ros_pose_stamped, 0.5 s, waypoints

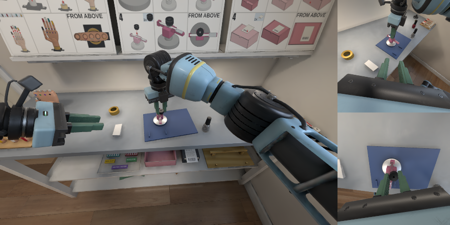R 619 23 858, 0 0 -100, 43 -90 1, 23. L 463 204 954, 49 -66 -57, -81 -59 -1, 26. Base. Head -1 43. Camera 228 -2 1210, 73 -2 -68, -3 -100 0
right_pose: {position: {x: 0.6194, y: 0.0228, z: 0.8581}, orientation: {x: 0.976, y: 0.219, z: 0.000, w: 0.003}}
right_gripper: {position: 0.0235}
left_pose: {position: {x: 0.4631, y: 0.2044, z: 0.9537}, orientation: {x: 0.790, y: -0.404, z: 0.413, w: 0.204}}
left_gripper: {position: 0.0258}
base: {forward: 0.0000, left: 0.0000, turn_left: 0.000}
head: {pan: -0.026, tilt: 0.752}

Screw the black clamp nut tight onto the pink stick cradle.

right_pose: {position: {x: 0.6197, y: 0.0227, z: 0.8584}, orientation: {x: 0.949, y: -0.315, z: 0.000, w: 0.006}}
right_gripper: {position: 0.0120}
left_pose: {position: {x: 0.4632, y: 0.2043, z: 0.9539}, orientation: {x: 0.790, y: -0.404, z: 0.413, w: 0.204}}
base: {forward: -0.0005, left: 0.0004, turn_left: -0.001}
head: {pan: -0.027, tilt: 0.749}
